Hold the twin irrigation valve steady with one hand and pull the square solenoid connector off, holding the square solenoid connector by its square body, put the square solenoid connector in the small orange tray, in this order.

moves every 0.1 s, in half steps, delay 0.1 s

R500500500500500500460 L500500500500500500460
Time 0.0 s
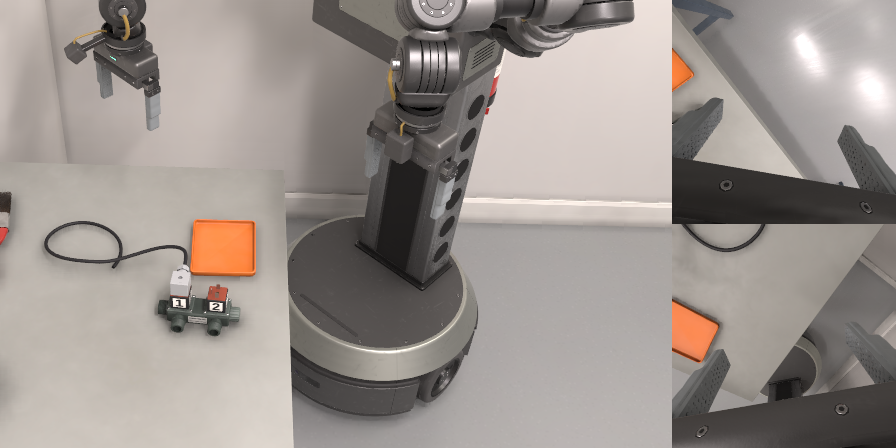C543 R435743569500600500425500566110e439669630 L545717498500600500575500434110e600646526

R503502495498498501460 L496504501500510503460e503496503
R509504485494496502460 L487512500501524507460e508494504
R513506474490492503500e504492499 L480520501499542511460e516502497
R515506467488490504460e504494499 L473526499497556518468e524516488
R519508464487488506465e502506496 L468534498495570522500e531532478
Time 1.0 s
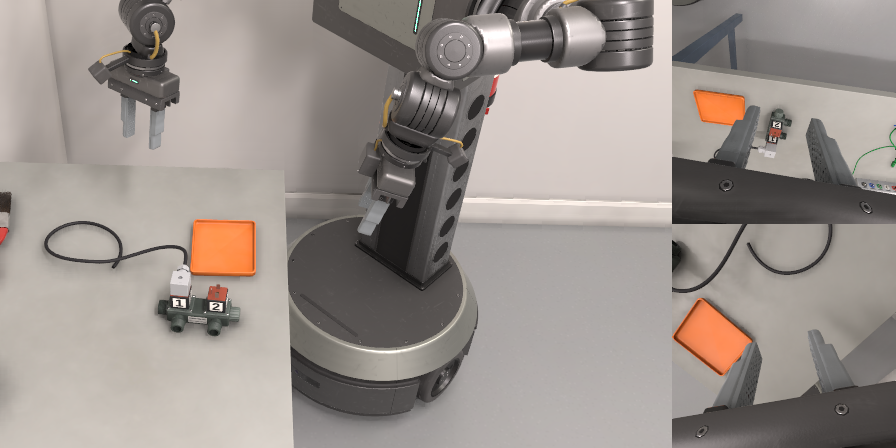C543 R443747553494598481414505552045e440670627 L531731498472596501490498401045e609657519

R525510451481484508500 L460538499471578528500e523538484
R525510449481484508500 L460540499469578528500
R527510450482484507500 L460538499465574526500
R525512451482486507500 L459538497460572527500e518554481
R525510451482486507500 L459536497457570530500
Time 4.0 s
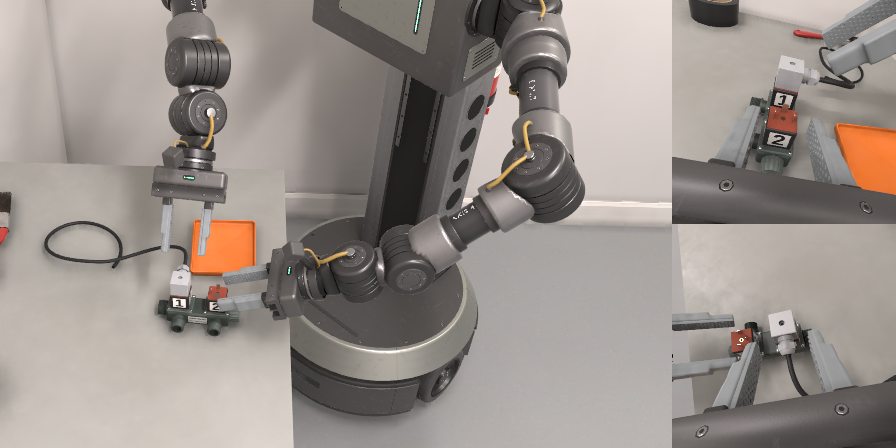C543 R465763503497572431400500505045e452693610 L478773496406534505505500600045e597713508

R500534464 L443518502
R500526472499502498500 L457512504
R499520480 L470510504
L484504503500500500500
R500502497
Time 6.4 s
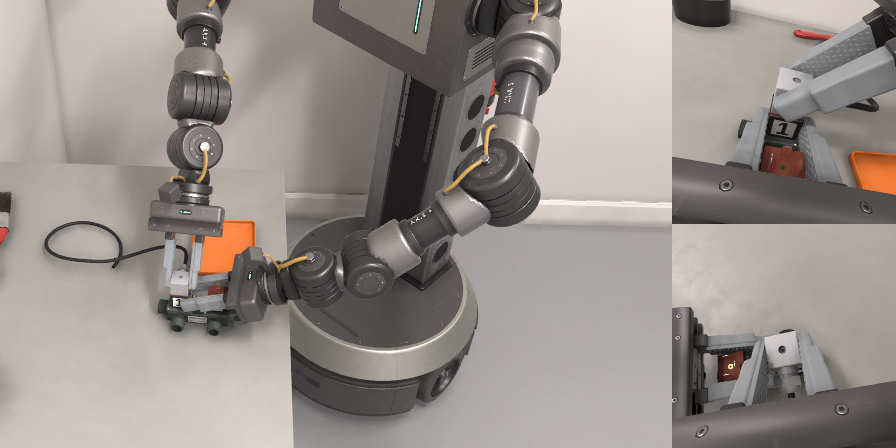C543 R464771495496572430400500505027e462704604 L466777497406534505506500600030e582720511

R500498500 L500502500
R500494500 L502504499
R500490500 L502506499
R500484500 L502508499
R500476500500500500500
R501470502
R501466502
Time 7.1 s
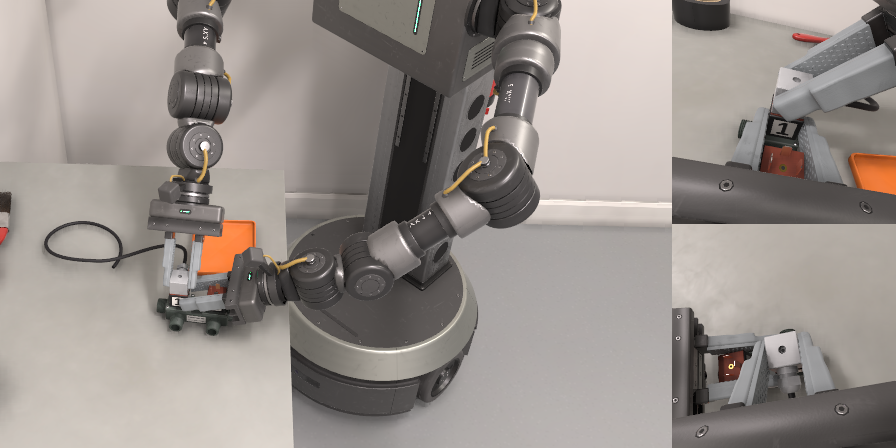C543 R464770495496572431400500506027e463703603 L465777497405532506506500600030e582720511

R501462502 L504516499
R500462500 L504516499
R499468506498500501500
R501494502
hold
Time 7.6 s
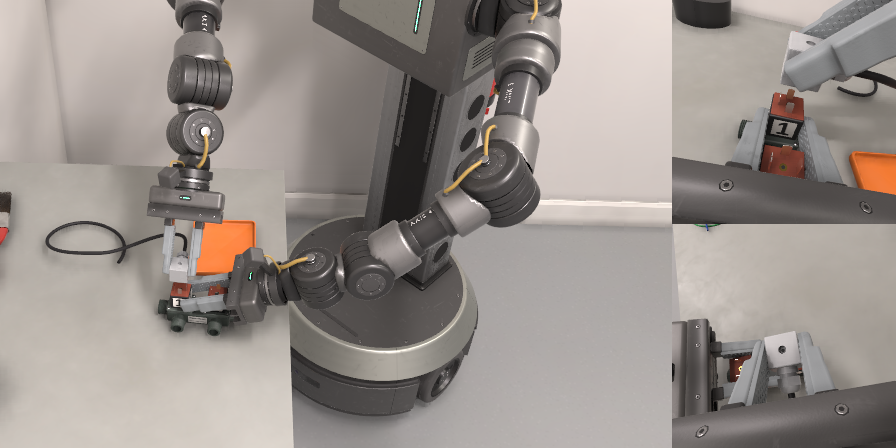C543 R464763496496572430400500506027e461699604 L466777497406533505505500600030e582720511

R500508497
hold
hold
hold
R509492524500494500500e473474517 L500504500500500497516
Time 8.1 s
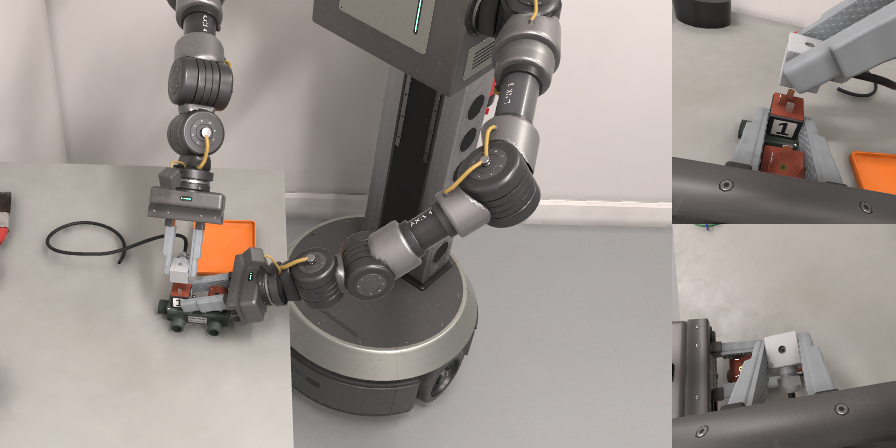C543 R464764495496572430400499506027e461699604 L466777497406533505506500600030e582720511

R522484552500488500500 L500502500
R529488580502484499500
R535504595502480499500 L501498502
R540524601500478497500e427490559 L516490500
R541540598500478497500 L537484498
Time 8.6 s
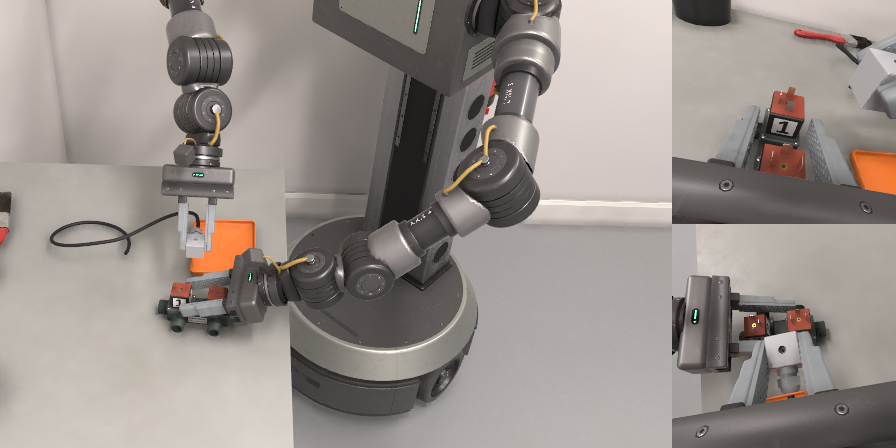C543 R470762510503572431400499495027e447692614 L466778497406534505506500600046e582720511

R536556586502482499500 L560476498
R531566570500486500500 L574472496e568464486
R521568545500490500500 L579464496
R510560522 L576460495
R503548510502498499500 L569458496
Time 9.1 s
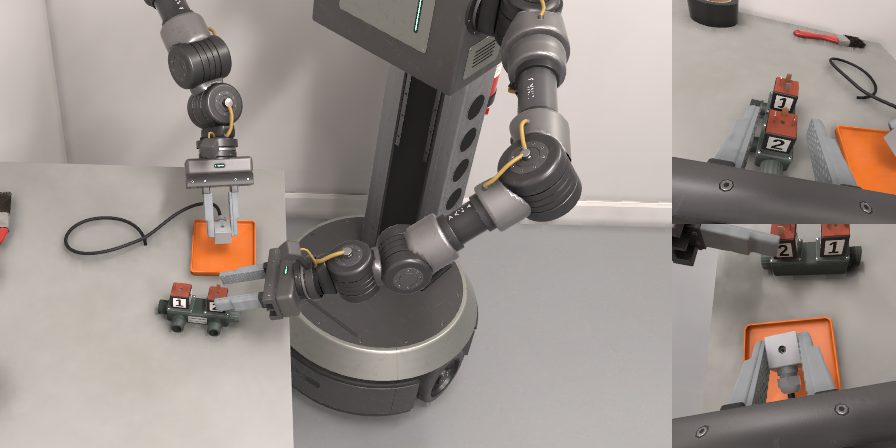C543 R479777530513572432402500481027e436699623 L481771496406534505505500600046e597712508

R501534504e502520499 L557456498500502500540e572480501
R500518503 L546458499500502500540
R500504500 L533468499500500500540
L516480500500500500540
L504494502500500500532
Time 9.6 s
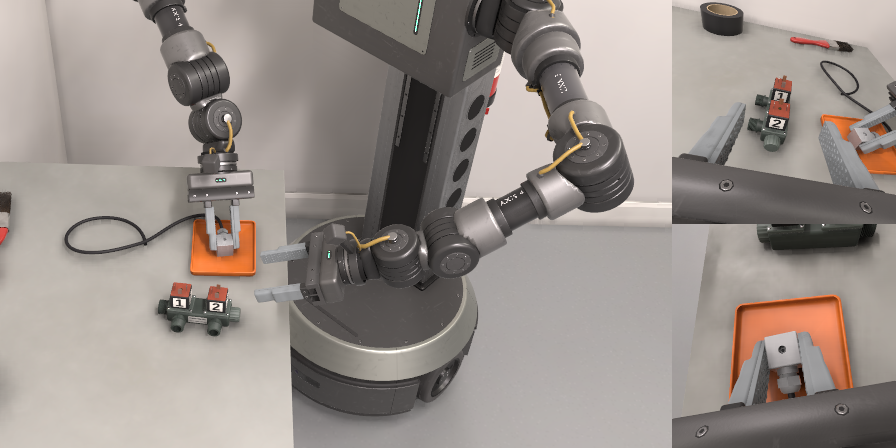C543 R479784531514572432402500480027e436704623 L496761495406534505505500600078e614706508

hold
L500500500
hold
hold
R500500500500500500518
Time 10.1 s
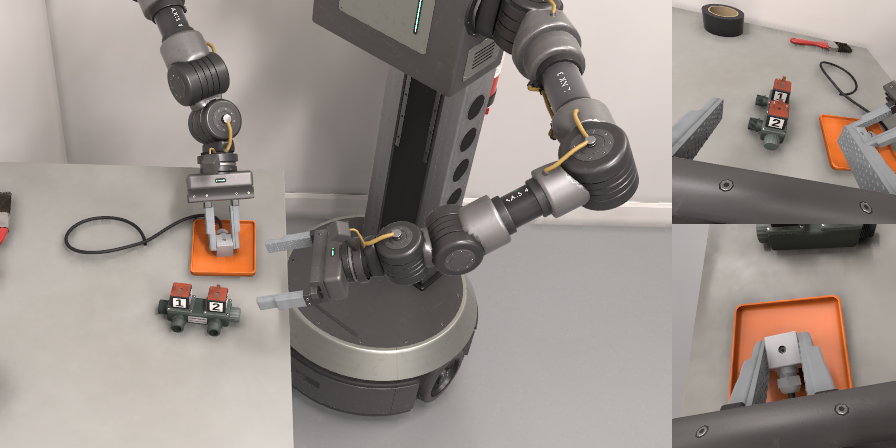C543 R479784531514572432402500480027e436704623 L496760495406534505505500600110e615705508

hold
L500500500
hold
R499490508
R496476524
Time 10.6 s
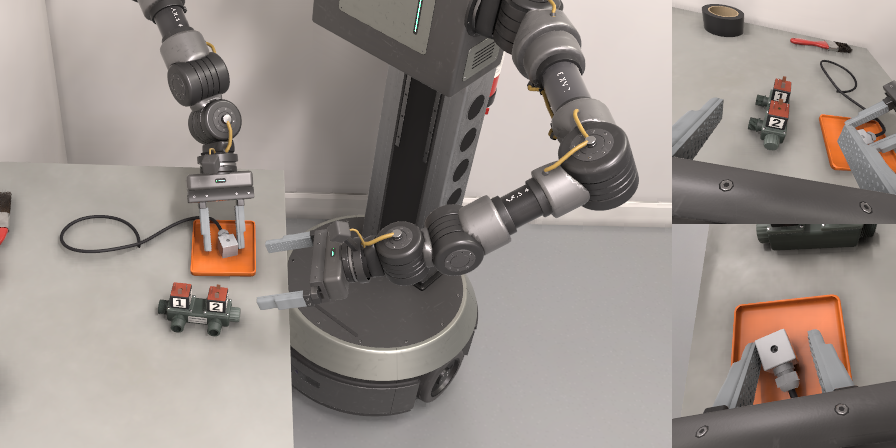C543 R479784531514572432402500480045e436704623 L496760495406534505505500600110e615705508

R491458540
R489444553
R488440556e468448546
R488442556e472446545
R489448547500500500540e479452540
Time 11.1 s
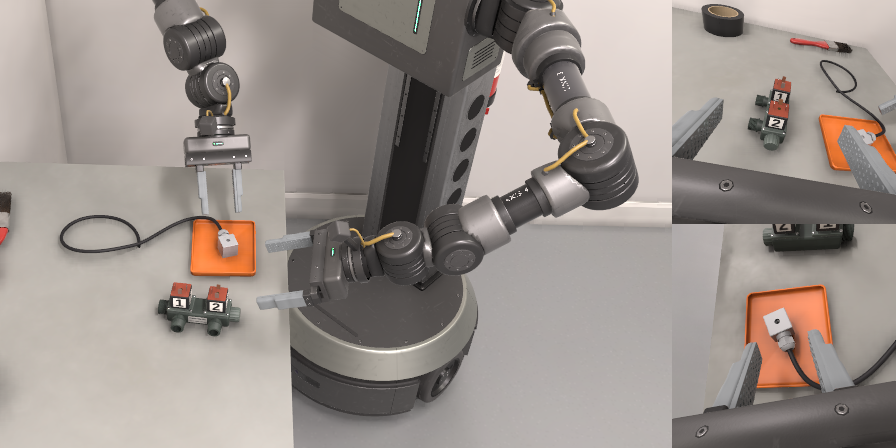C543 R476772543514572432402500480045e429695632 L496760495406534505505500600110e615705508

R490456542500500500540e482460538
R494470528500500500540
R499486514500500500540
R500498503500500500540
R500502500500500500526
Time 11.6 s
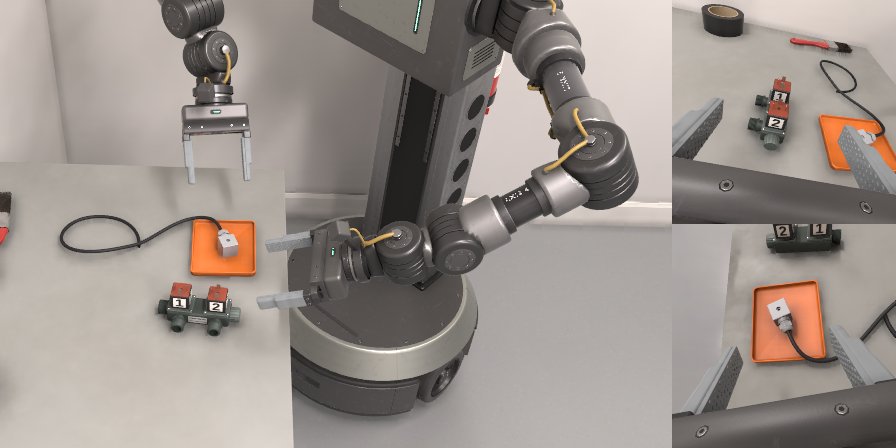C543 R475764551514572432402500480086e426687639 L496760495406534505505500600110e615705508

hold
R500500500
hold
hold
hold
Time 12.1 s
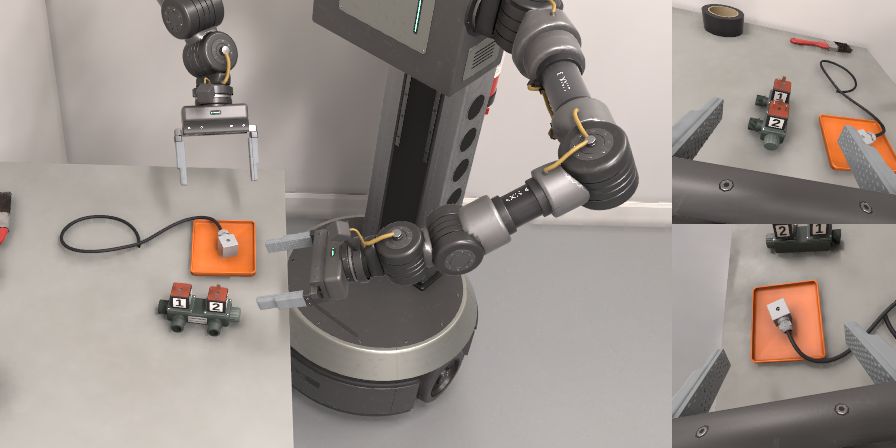C543 R475764551514572432402500480109e426687639 L496760495406534505505500600110e615705508

hold
hold
hold
hold
hold
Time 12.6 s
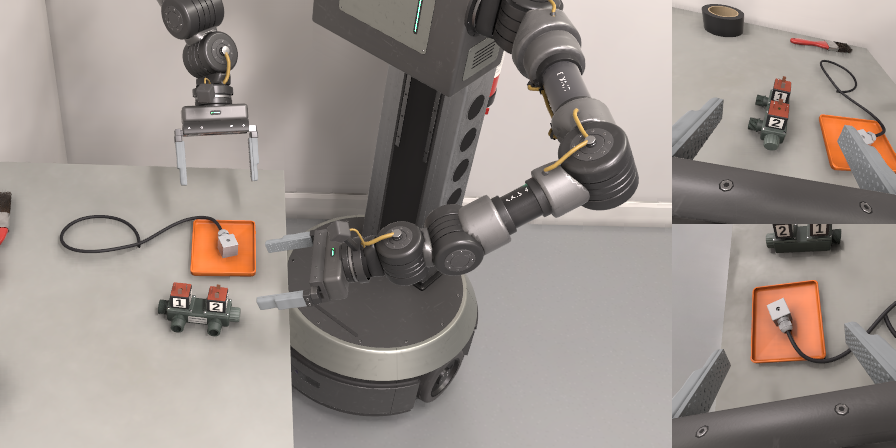C543 R475764551514572432402500480109e426687639 L496760495406534505505500600110e615705508

done
